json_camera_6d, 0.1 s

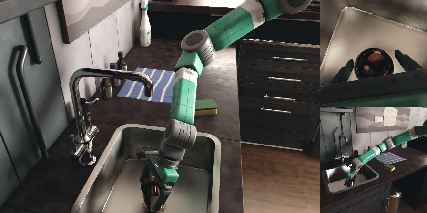R -32 269 864, -40 85 35, -38 -50 78, 110. Base. Camera 1470, 0 -84 -54
{"arm": {"position": [-0.032, 0.269, 0.864], "rotation": [-0.837, -0.173, -0.520, -0.379, -0.502, 0.777], "gripper": 0.110}, "base": [0.000, 0.000, 0.000]}

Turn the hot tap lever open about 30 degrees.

{"arm": {"position": [-0.031, 0.266, 0.862], "rotation": [-0.837, -0.173, -0.519, -0.378, -0.502, 0.778], "gripper": 0.110}, "base": [0.000, 0.000, 0.000]}
